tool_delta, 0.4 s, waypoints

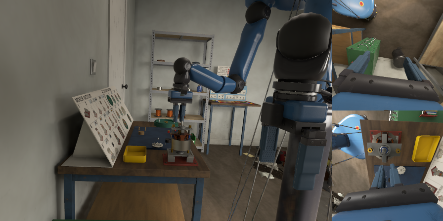R 64 182 888, -1 100 0, -96 -1 -27, 17. L 219 150 355, 0 100 0, 7 0 -100, 94. Base. Camera 350, 1 16 99, 100 -6 0

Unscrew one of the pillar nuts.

R551472477500499575500 L500500500 B500500500
